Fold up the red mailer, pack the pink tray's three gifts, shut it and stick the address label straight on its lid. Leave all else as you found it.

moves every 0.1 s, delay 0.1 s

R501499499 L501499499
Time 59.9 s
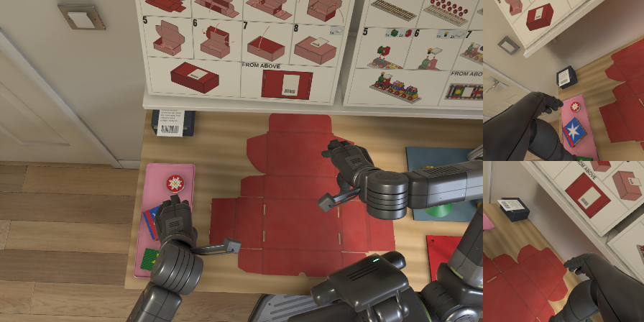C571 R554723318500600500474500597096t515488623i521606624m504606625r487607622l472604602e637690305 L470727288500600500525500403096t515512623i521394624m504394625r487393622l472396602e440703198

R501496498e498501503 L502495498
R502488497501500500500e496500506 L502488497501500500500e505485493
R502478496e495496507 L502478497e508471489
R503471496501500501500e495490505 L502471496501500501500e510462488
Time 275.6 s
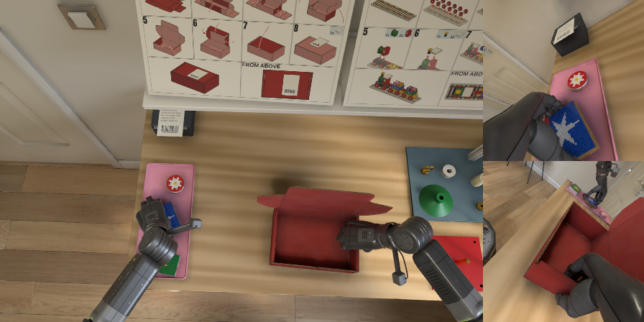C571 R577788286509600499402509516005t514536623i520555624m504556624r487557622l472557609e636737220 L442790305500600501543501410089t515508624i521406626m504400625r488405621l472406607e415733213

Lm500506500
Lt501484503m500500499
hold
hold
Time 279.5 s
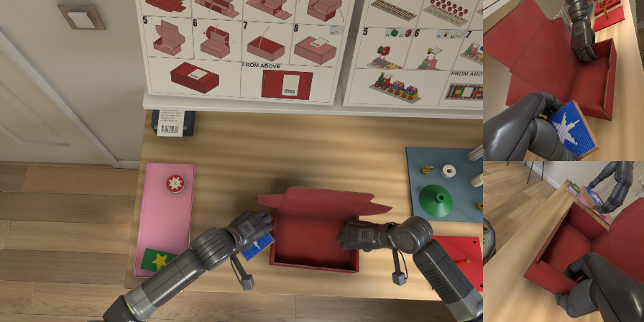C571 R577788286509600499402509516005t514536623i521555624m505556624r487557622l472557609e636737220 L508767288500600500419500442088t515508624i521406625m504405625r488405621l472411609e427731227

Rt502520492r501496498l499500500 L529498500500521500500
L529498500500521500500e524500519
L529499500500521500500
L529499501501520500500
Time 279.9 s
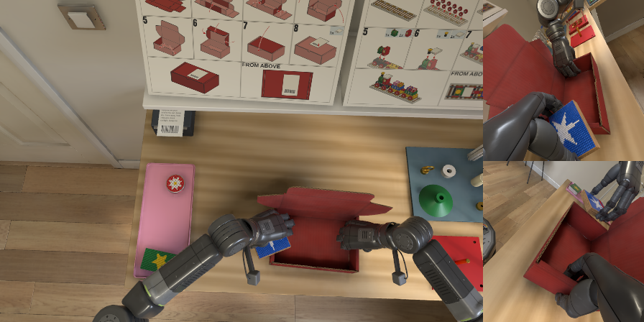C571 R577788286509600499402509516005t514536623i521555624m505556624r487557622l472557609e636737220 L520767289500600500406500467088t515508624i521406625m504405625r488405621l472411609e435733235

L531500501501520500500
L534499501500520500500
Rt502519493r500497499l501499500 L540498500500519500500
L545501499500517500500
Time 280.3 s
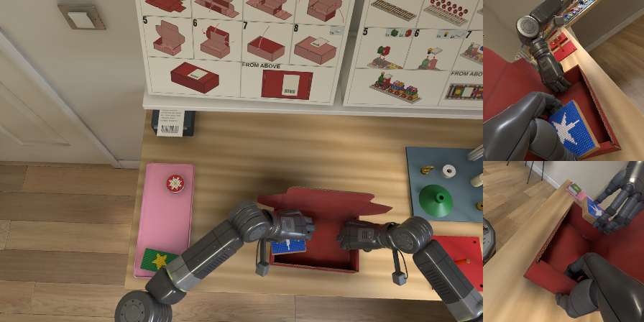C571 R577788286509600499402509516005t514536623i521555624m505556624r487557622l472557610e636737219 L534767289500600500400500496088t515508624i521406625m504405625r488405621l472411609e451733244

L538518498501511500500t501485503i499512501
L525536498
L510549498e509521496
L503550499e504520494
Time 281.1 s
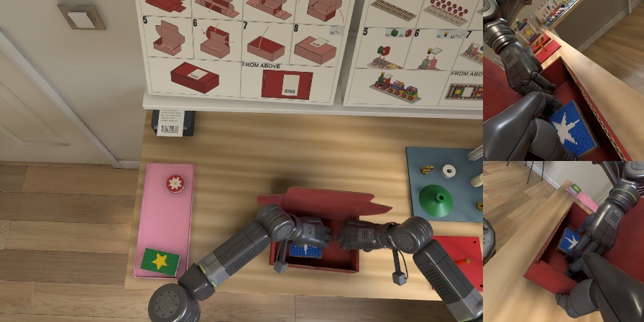C571 R577788286509600499402509516005t514536623i521555624m505556624r487557622l472557610e636737219 L545790289500600500400500506087t516508624i521406625m504405625r487405621l472411609e462743244

Lt500501500i500498501m500498501r500498500l500499499
Lt500501500i500498501m500497501r500497500l500498499
Lt500501500i500498500m500496500r500497500l500496499
Lt500505498i500494500m500491500r500493500l500493497
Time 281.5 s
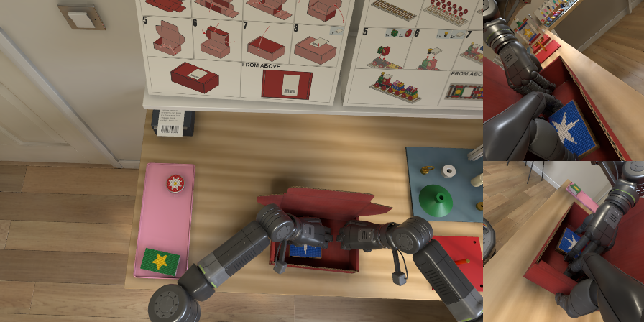C571 R577788286509600499402509516005t514536623i521555624m505556624r487557622l472557610e636737219 L545790289500600501400500506092t516511623i521403626m504404625r487403621l473412610e462743244

Li500493499m500488500r500493500l499488495
Lt500502499i500494499m500488500r500494500l499489495
Lt499499500m500491499r500497500l499492496
Lt499497501m500494499l500496498
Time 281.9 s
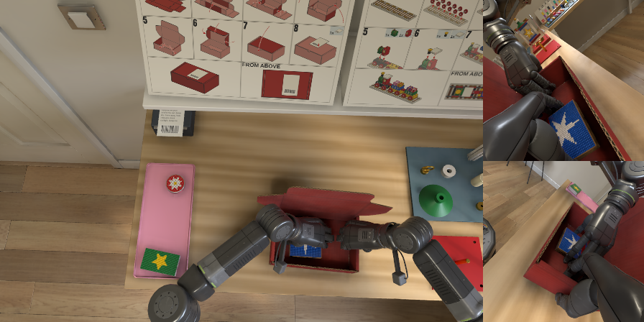C571 R577788286509600499402509516005t514536623i521555624m505556624r487557622l472557610e636737219 L545790289501600500400501506096t516514622i521396625m504392625r487395622l472398604e462743244

Lt500497501
Lt500498501m500499500
hold
Rt503520493l499499500 L500496500m500501501
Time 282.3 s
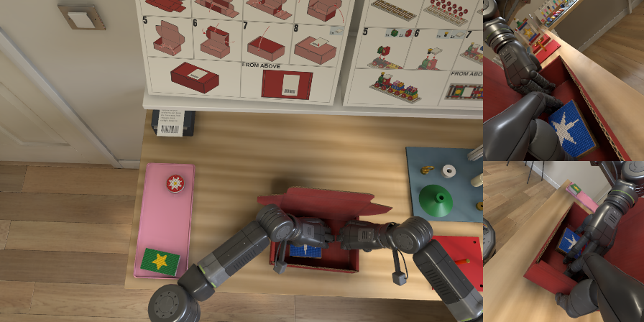C571 R577788286509600499402509516005t514536623i521555624m505556624r487557622l472557610e636737219 L545790289500600500400500506096t515512623i521395625m504390625r487394622l472396603e462743244

L500477500m500502501
L500455500m500503501
L497441500m500503500
L491444499t500504498i500496498m500499498r500496499l500496498
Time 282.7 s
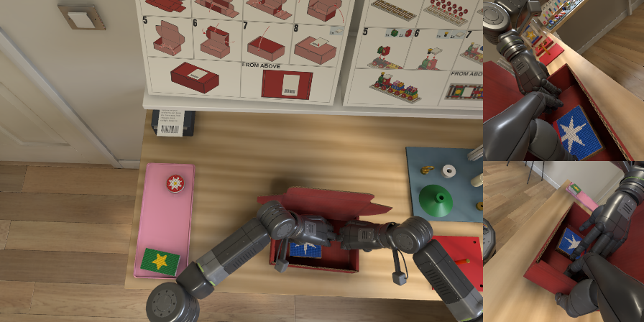C571 R577788286509600499402509516005t514536624i521555624m505556624r487557622l472557610e636737219 L545780289500600500400500506096t515511623i521395625m504392626r487394622l472396603e462740245

L473460500t500510495i500489494m500492495r500490495l501495497e481481499
L455478499i500488494l500491494e467488492
L443493495499501500500
L441499490499502500500t500502498
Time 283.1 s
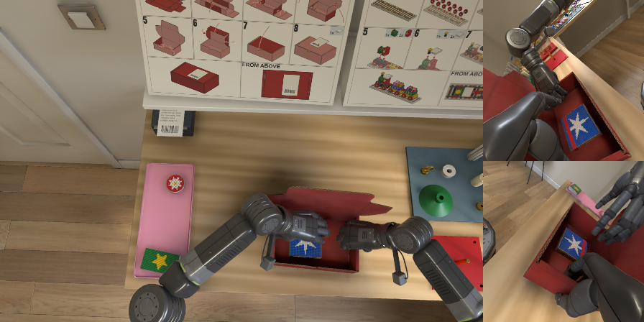C571 R577788286509600499402509516005t514536624i521555624m505557624r487557622l472557610e636737220 L531766288500600500400500506096t515521619i521388621m504385621r487385617l472389598e450733243

L441501486500503500500m500499499
Rl501500500 L442502484500503500500
L442502484500503500500
L442502486499503500500e464494472
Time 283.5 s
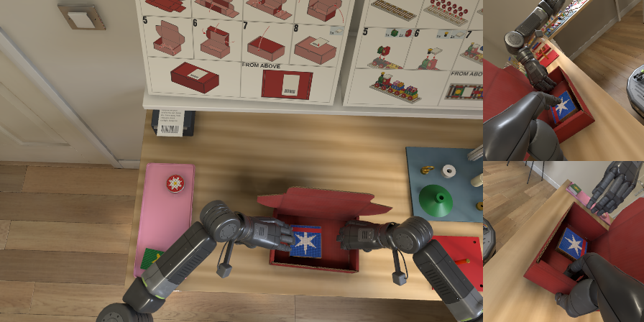C571 R577788286509600499402509516005t514536624i521555624m505557624r487557622l472558610e636737219 L508767283501600501401501510096t515521618i521387621m504384620r487384617l472388597e433733233

L441503489499503501500
L441505490499503501500
L442507491
L441508492500502500500
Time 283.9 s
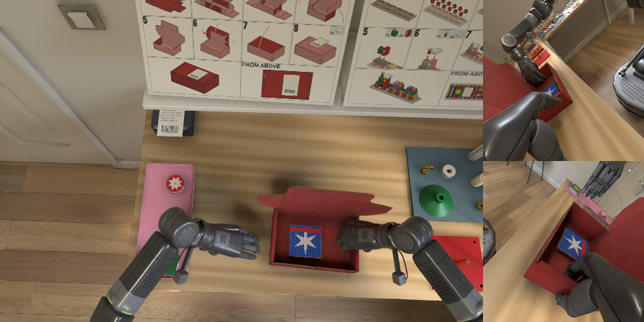C571 R577788286509600499402509516005t514536624i521555624m505557624r487557622l472558610e636737219 L485769279500600500401500514096t515521618i521387621m504384620r487384617l472388597e421731222

L442509492500502500500
L442511493500503500500
L442512493500503501500
L443513494e489494484
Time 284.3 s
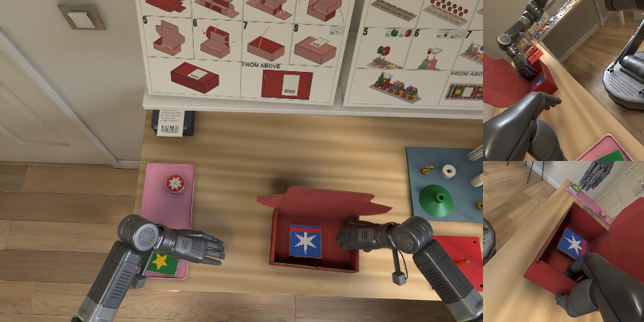C571 R577788286509600499402509516005t514536624i521555624m505557624r487557622l472558610e636737219 L465773277501600500401501517096t515521618i521387621m504384620r487384617l472388597e416730214

L443514494500502501500e491493487
L447513495500502500500
L465509496
L485503498
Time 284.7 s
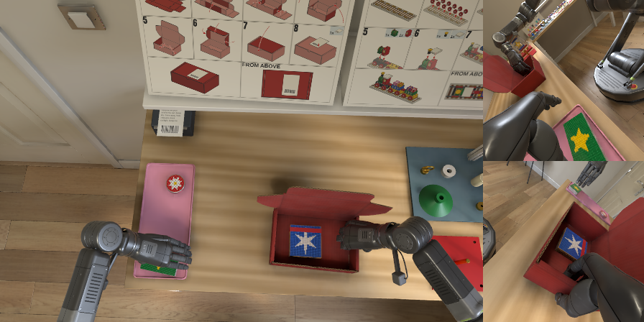C571 R577788286509600499402509516005t514536624i521555624m505556624r487557622l472558610e636737219 L444778275501600500402501519096t515521618i521387621m504384620r487384617l472388597e412728208

hold
hold
hold
L503513499500501501500
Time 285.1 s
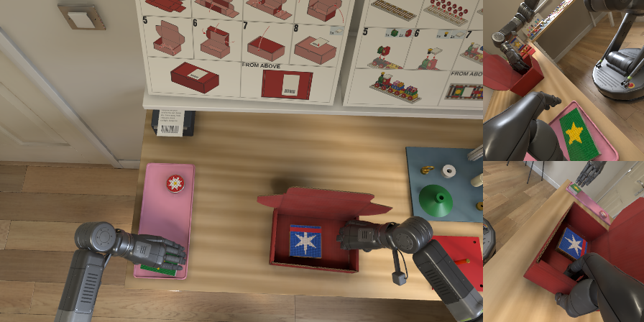C571 R577788286509600499402509516005t514536624i521555624m505557624r487557622l472558610e636737219 L442779275501600500402500519096t515521618i521387621m504384620r487384617l472388597e411727208

L504526498
L503531498
L501524499
Rt503520492r501497499l499499499 L501513499500500500500
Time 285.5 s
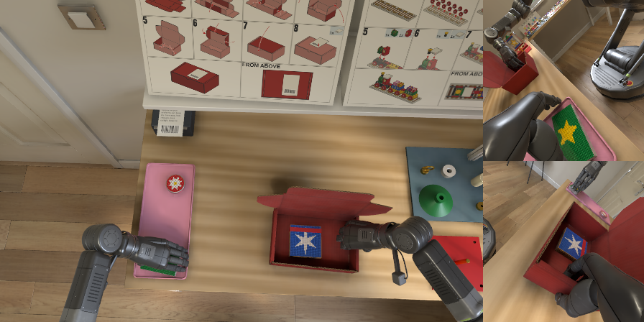C571 R577788286509600499402509516005t514536624i521555624m505556624r487557622l472558610e636737219 L443789275500600500402500520096t515521618i521387621m504384620r487384617l472388597e412731208

L501504499
hold
Lt500498502i500506503m500502502r500503502l500508506
Lt500493505i500512505m500508505r500509505l500512508
Lt500489506m500512506r500512505l500512508
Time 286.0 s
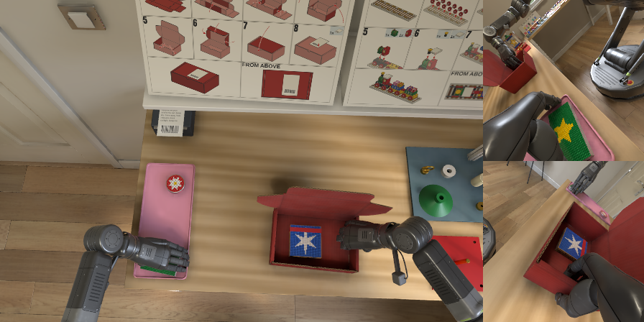C571 R577788286509600499402509516005t514536623i521555624m505557624r488557622l472557609e636737219 L443790275501600500402500520096t515521618i521388622m504384620r487385617l472390598e413731208

Lt500488505m500513505r500512503l500504502
Lt500487503i500504500m500515503r500511501l500503501
Lt500499500i500498499m500515502r500505500l500501501
Rl501499500 Lt500501500m500512502r501500500
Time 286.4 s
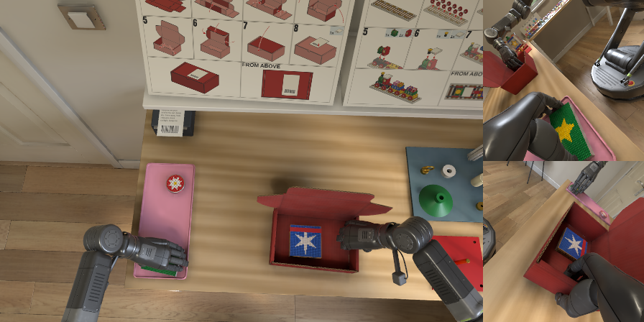C571 R577788286509600499402509516005t514536623i521555624m505557624r488557622l472557609e636737220 L443789275501600500402501521096t515511623i521397625m504396625r487399621l472402605e413731208

Lt500497501i500501500m500498500r500501500l500499500
Lt500489503i500503501m500498500r500502500
Lt500483504i500506502m500499500
Lm500503501r500503501
Lt501482504i500510502m500507500r500504501l500502501
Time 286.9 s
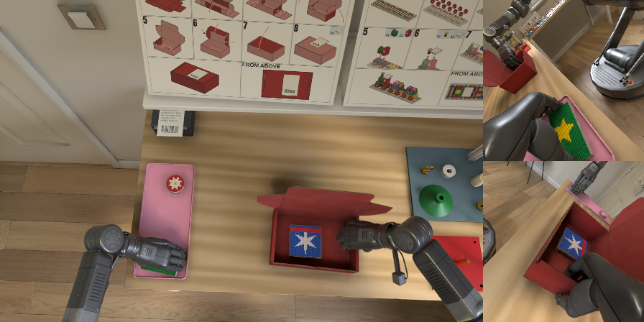C571 R577788286509600499402509516005t514536623i521555624m505557624r488557622l472557609e636737220 L443790275500600500402500521096t515511623i521397625m504398625r487399621l472401605e413731208

Li500511502l500503502
Lm500506500r500503501
Lt500482504i500508502m500504501r500503501
hold
hold
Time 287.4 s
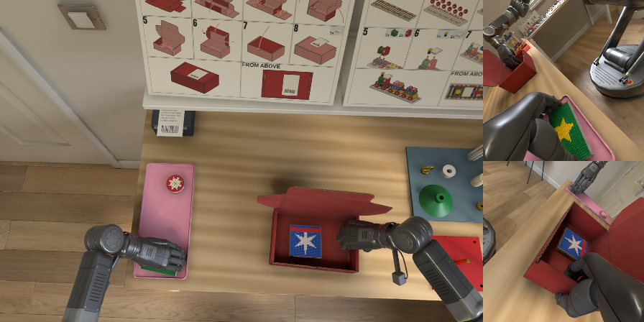C571 R577788286509600499402509516005t514536623i521555624m505557624r488557622l472557609e636737220 L443790275500600500402500521096t515511623i521398625m504399625r487399622l472404607e413731208

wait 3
L500499499
L500489499
L501477499
L501467499
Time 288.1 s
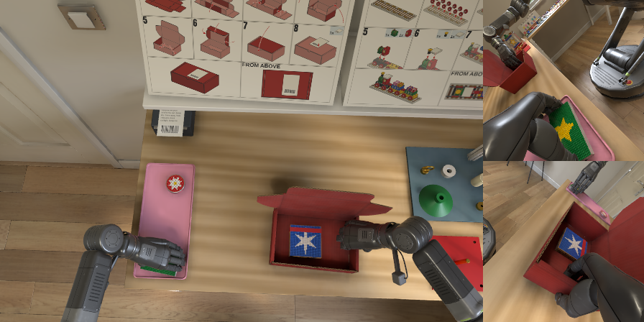C571 R577788286509600499402509516005t514536623i521555624m505556624r488557622l472557609e636737219 L443786275500600500402500521096t515511624i521398625m504399626r487399622l472404607e412730208

L501466499
L500477499
hold
hold
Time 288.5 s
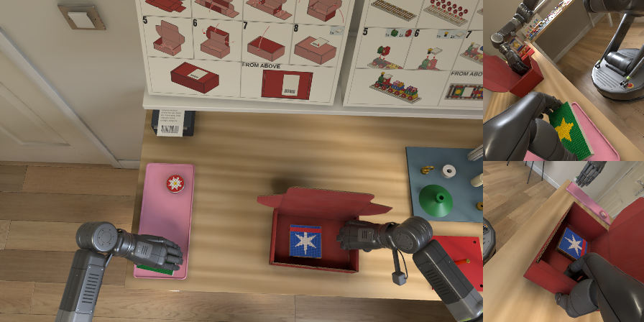C571 R577788286509600499402509516005t514536623i521555624m505556624r488557622l472557609e636737219 L443778274500600500402500521096t515511624i521398625m504399626r487399622l472404607e411728208

hold
L522493501500499500500
L543487503500498500500e504499508
L558484505500498500500
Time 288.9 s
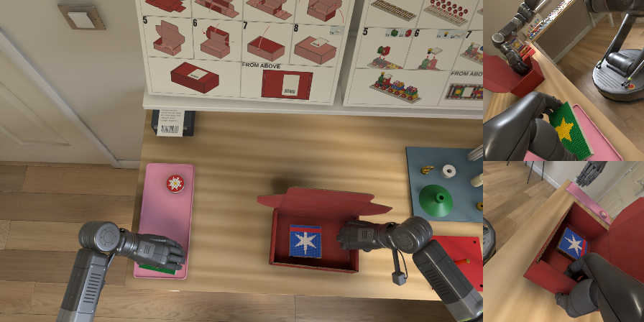C571 R577788286509600499402509516005t514536623i521555624m505556624r488557622l472557609e636737219 L447776275500600500402500520096t515511624i521398625m504399626r487399622l472404607e412728208

L558485505500498500500
L558486505500498500500
L557486506500497500500
L557488507t499483504i500510502m500506500r501503500
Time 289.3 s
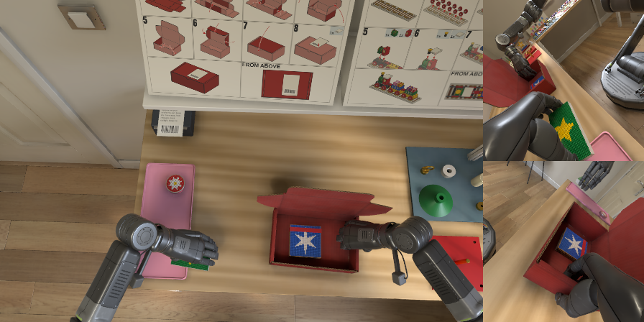C571 R577788286509600499402509516005t514536623i521555624m505556624r488557622l472557609e636737219 L469771277499600500401500517096t515511624i521398625m504399626r487399622l472404607e416729214

L558490507500498499500e520504525
L559492507501498499500
L558494507501497500500
L558496508500497500500
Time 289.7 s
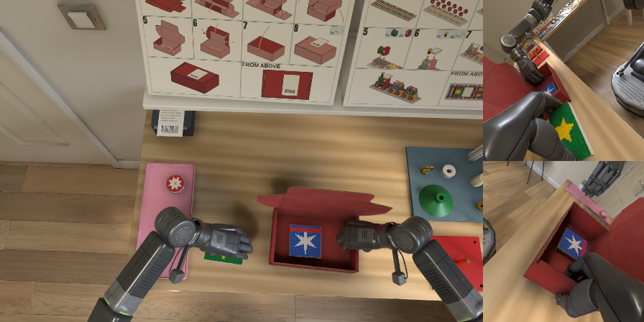C571 R577788286509600499402509516005t514536623i521555624m505557624r488557622l472557609e636737220 L494768280500600500401500513096t515511623i521399625m504399625r488399621l472404607e426732226

L558497509500497500500
L558499510
L557498511501498499500e537501526
L557499512501497499500
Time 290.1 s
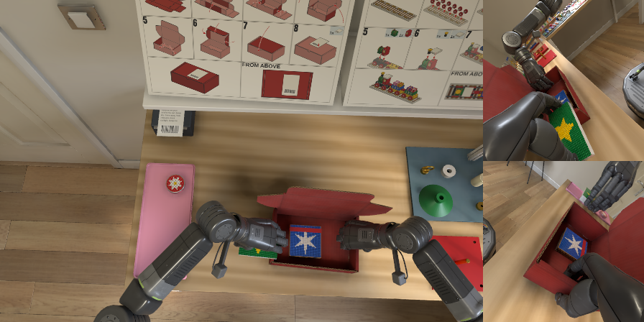C571 R577788286509600499402509516005t514536623i521555624m505557624r488557622l472557609e636737220 L514767284500600500401500510096t515511623i521399625m504399625r488399621l472404607e436733235

L556498512501497500500
L557499509500498500500
L555501507500498500500
L542515503
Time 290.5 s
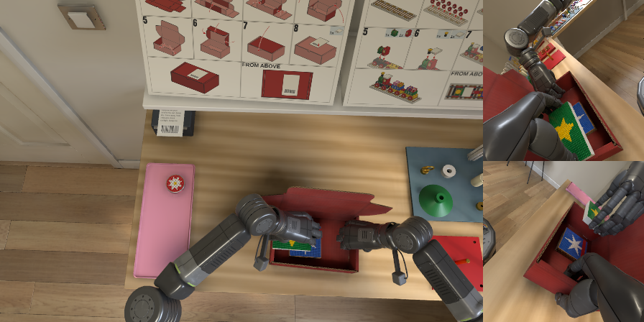C571 R577788286509600499402509516005t514536623i521555624m505557624r488557622l472557609e636737219 L536767288500600499400500507096t515511623i521399625m504399625r488399621l472404607e452733244

L526530500
L510540499e507517497
L503539499e502516496
L499530499
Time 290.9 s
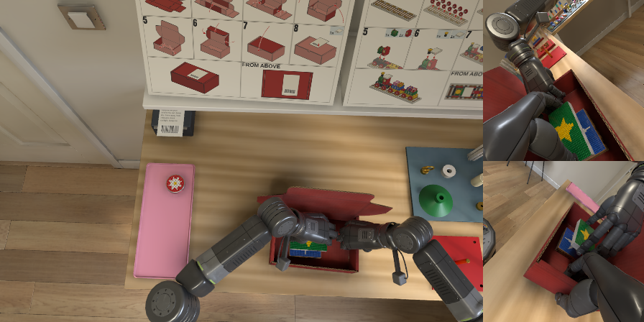C571 R577788286509600499402509516005t514536623i521555624m505557624r488557622l472557609e636737219 L545779289500600499400500506096t515511623i521399625m504399625r488399621l472404607e462738246

L499519499t500487503i500506501m500503500
L500509499t500496501i500502500m500501500r500501500
L500503499501500500500t500501500i500499500m500499500r500499500
Li500498500r500498500l500499499
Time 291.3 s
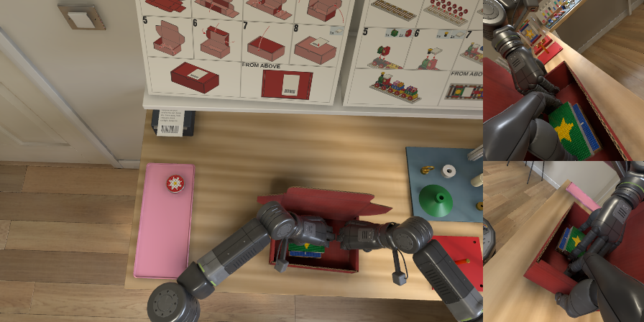C571 R577788286509600499402509516005t514536623i521555624m505557624r488557622l472557609e636737219 L545786289500600500400500506096t515512623i521399625m504399625r488399621l472404607e462741245

Lt500501500i500498500m500498500r500497500l500498499
Lt500501499i500499499m500497500r500497500
Lt500504498i500495498m500493499r500493499l500497499
Lt500506497i500493496m500493498r500493498l500494497
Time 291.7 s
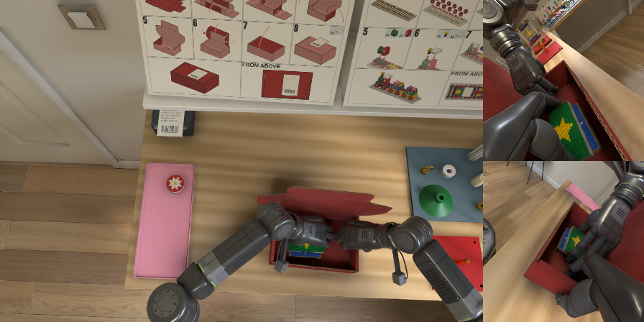C571 R577788286509600499402509516005t514536623i521555624m505557624r488557622l472557609e636737220 L545786289500600500400500506096t515515622i521396624m504396625r488396621l472402606e462742245

Lt500504498i500494497l500491495
Lt500501500i500498499l500492495
Lt500498501l499494496
hold
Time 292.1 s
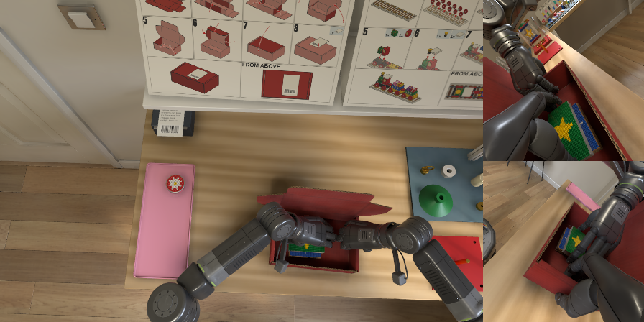C571 R577788286509600499402509516005t514536623i521555624m505557624r488557622l472557609e636737220 L545786289500600500400500506096t515518621i521389622m504390623r488389619l473393601e462742245

Lt500498500l499498499
hold
hold
hold
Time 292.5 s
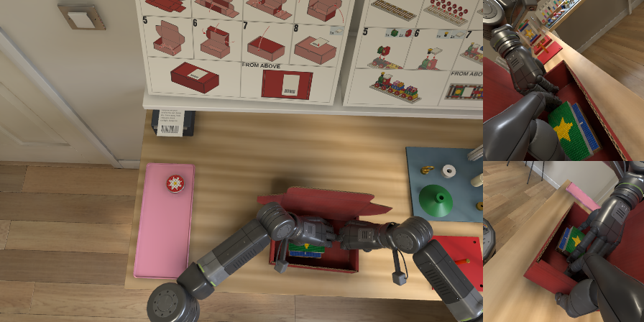C571 R577788286509600499402509516005t514536623i521555624m505557624r488557622l472557609e636737220 L545786289500600500400500506096t515516621i521390622m504390623r488389619l472392600e462742245

L500496500
L500484500
L500469500
L500459499
L498459499
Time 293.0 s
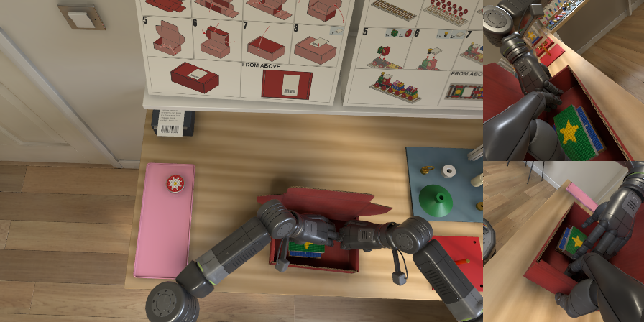C571 R577788286509600499402509516005t514536623i521555624m505557624r488557622l472557609e636737220 L545779289500600500400500506096t515516621i521390622m504390623r488389619l472391599e461739245

L490465500
L479475501t500498501i500504502m500503501r500502501l500505503
L463486502500495500500t500493503i500509503m500508502r500508502l501509506e471492491
L451494501500491500500t500489504i500513503m500512502r500512502l501511506e459495484
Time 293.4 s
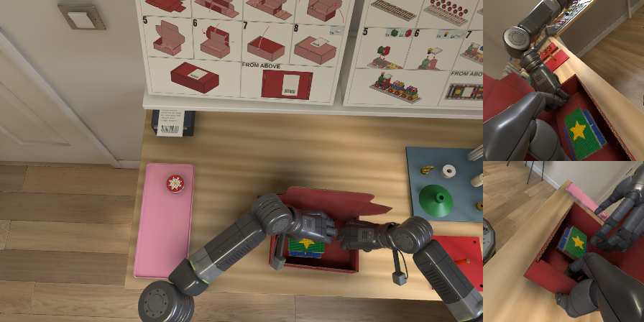C571 R577788286509600499402509516005t514536623i521555624m505557624r488557622l472557609e636737219 L538766289500600501400500505096t515514622i521393624m504393624r488392620l472396602e456733245

L447499499499485500500m500510501l500507504
L452501497499483500500t500492501i500507500r500506500
L458501497500481500500i500504500m500505500r500505500
L462500497500480500500t500496499l500502501
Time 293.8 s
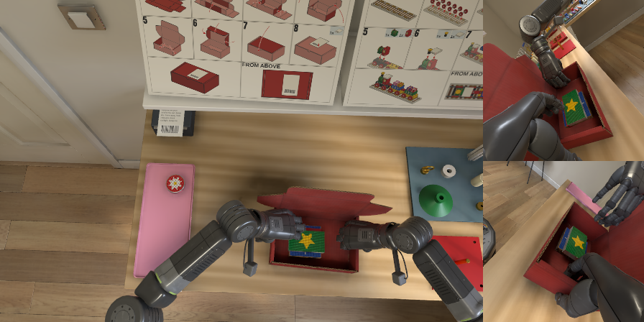C571 R577788286509600499402509516005t514536623i521555624m505557624r488557622l472557609e636737219 L521766289500600500401500486085t515504625i521405625m504403625r488402621l472403606e443733239

L463501498500480500500t500497500i500502500m500502500
L462501499500480500500t500499500i500500501m500501500
L460502500500480500500
L457502503500480500500i500499500
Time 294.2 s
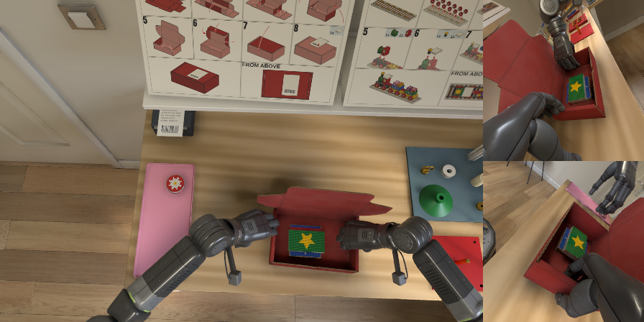C571 R577788286509600499402509516005t514536623i521555624m505557624r488557622l472557609e636737219 L506767289500600500408500460080t515501624i521406626m504405625r488405621l472405607e430732230

L454503508500481500500e477491477
L452504514500481500500
L453505522500480501500
L454507528500480501500
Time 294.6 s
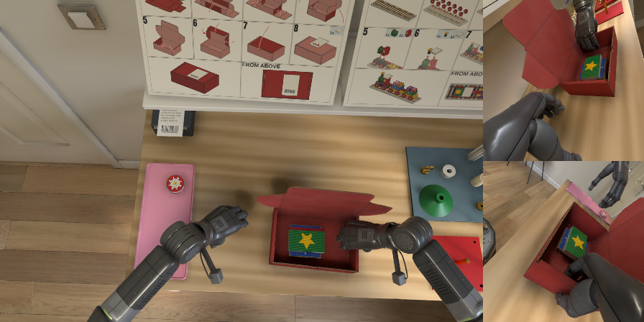C571 R577788286509600499402509516005t514536623i521555624m505557624r488557622l472557609e636737219 L488769293501600500422501438080t515501624i521406625m504406625r488405621l472405607e420729220

L456508533500480500500
L457509536500481500500
L461509539500482500500
L463509541500483501500
